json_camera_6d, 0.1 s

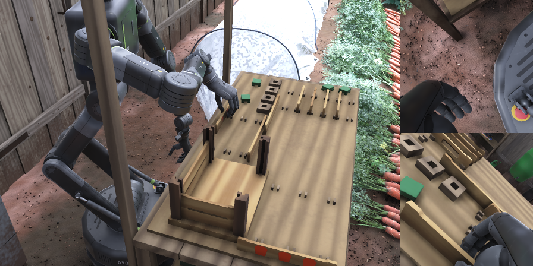R 98 -84 1460, 1 82 57, 98 11 -17, 8, tips 16 36 123, 21 58 125, 4 60 125, -12 61 121, -28 63 109. L -128 124 2024, -63 56 53, -75 -61 -25, 42, tips 15 -18 125, 21 -75 125, 4 -75 125, -12 -76 122, -27 -78 109. Base. Camera 1672, -1 -82 -57
{"right": {"position": [0.098, -0.084, 1.460], "rotation": [0.203, -0.560, 0.803, 0.979, 0.109, -0.172], "gripper": 0.008, "thumb": [0.016, 0.036, 0.123], "index": [0.021, 0.058, 0.125], "middle": [0.004, 0.060, 0.125], "ring": [-0.012, 0.061, 0.121], "little": [-0.028, 0.063, 0.109]}, "left": {"position": [-0.128, 0.124, 2.024], "rotation": [-0.185, 0.556, -0.810, -0.752, -0.611, -0.248], "gripper": 0.042, "thumb": [0.015, -0.018, 0.125], "index": [0.021, -0.075, 0.125], "middle": [0.004, -0.075, 0.125], "ring": [-0.012, -0.076, 0.122], "little": [-0.027, -0.078, 0.109]}, "base": [0.000, 0.000, 0.000]}

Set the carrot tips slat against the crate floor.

{"right": {"position": [0.098, -0.085, 1.460], "rotation": [0.203, -0.560, 0.803, 0.979, 0.108, -0.172], "gripper": 0.008, "thumb": [0.015, 0.034, 0.125], "index": [0.021, 0.059, 0.125], "middle": [0.004, 0.057, 0.125], "ring": [-0.012, 0.058, 0.121], "little": [-0.028, 0.060, 0.109]}, "left": {"position": [-0.128, 0.124, 2.024], "rotation": [-0.185, 0.557, -0.810, -0.752, -0.611, -0.248], "gripper": 0.042, "thumb": [0.015, -0.018, 0.124], "index": [0.021, -0.075, 0.125], "middle": [0.004, -0.075, 0.125], "ring": [-0.012, -0.076, 0.122], "little": [-0.027, -0.077, 0.109]}, "base": [0.000, 0.000, 0.000]}
